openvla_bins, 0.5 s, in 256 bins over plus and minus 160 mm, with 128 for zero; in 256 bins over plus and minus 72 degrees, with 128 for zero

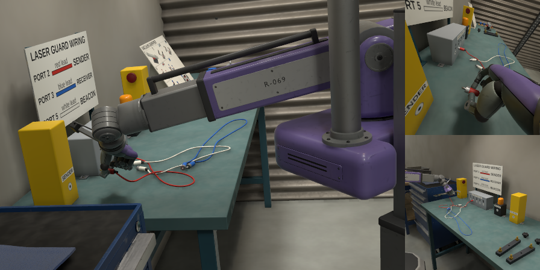R -246 105 1345, -28 85 44, 38 -32 87, 0, tips 18 36 105, 21 58 104, 7 32 70, -7 29 64, -17 31 57. Base. Camera 527, -11 -95 -29

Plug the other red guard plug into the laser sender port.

88 150 112 126 111 122 1 128 128 128 128 128 128 128 128 128 128 128 128 128 128 128 128 128 128
